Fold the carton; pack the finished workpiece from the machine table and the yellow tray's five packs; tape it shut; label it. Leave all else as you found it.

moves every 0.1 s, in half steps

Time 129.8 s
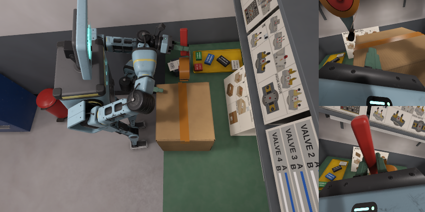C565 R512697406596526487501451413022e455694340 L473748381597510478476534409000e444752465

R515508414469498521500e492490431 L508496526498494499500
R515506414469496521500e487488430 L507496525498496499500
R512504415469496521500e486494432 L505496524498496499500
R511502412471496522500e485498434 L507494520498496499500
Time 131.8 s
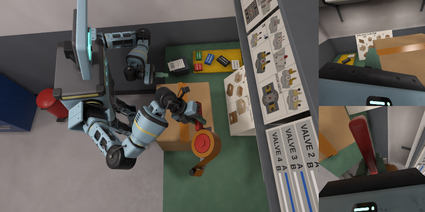C565 R519710314562574473577436503022e435702283 L482741401599506489487532406000e442749482

R495528428480478523500e477510475 L507490516501498498500e499486513
R493530432483478522500 L507488516501498498500
R492532433481478521500 L508486514501498498500
R490538437483476522500 L508488514
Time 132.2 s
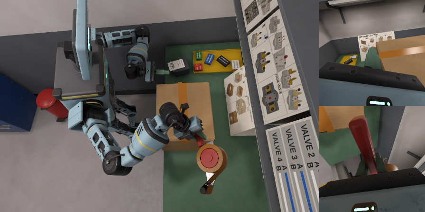C565 R518718299553581474585453524022e431705277 L483739404599505490489533406000e442747485

R490540441484476521500 L508488514503496499500
R489544443485476519500 L508486514
R488548445486474520500 L507484511501498498500
R486552448488472521500 L507484511503498499500
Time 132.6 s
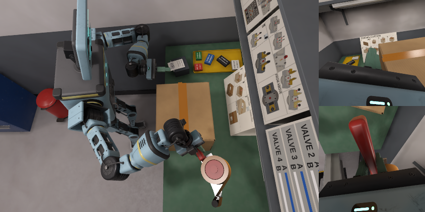C565 R516728287544587477584470545022e427710273 L485735407600505492491535407000e441745487

R486556453487472518500 L508484509503496499500
R484560456488472516500 L508484509503496499500
R482564460491472516500 L507484508503498499500
R481568461491470516500e479522481 L507482508504498500500
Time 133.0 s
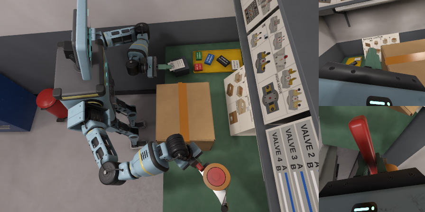C565 R512743278535591480575485564022e423716268 L487732409600505494493537407000e441743488

R481572466491470516500e476522482 L507482508505498499500e502480504
R479576472495468513500e478524483 L508484507505498499500
R478580474496468511500 L508480507503498499500
R475586476496468511500 L506482506503498499500
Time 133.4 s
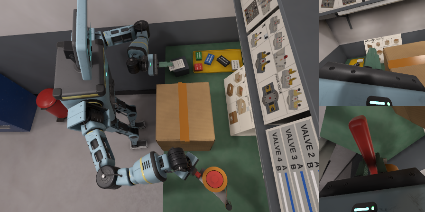C565 R507760271529595485558495581022e418721265 L489728410600504496495540409000e442739488

R473590480496468511500 L506484506504496500500
R472590484497468510500 L509482505504496500500
R471594486498466508500 L507480504504498500500
R469596489499466506500 L507480504504498500500
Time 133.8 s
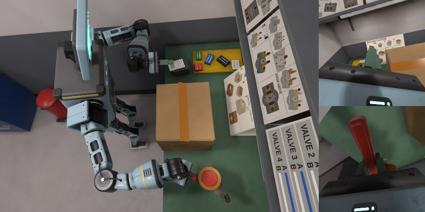C565 R501781268523597491535500594022e413728262 L490724411600504498497543410000e442736488

R468598491498468503500 L507482504504498500500
R471596495499468502500 L507482504504498500500
R471590495501470503500 L505482503504498500500
R481554496500482500500
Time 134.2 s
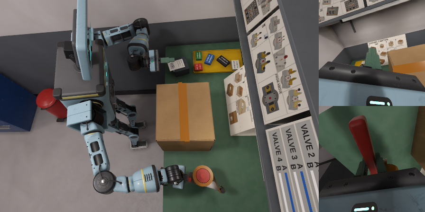C565 R495802267520598496512501599022e409732260 L492720411600505500498546411000e442734487

hold
L499500502
hold
R502498501501500498500
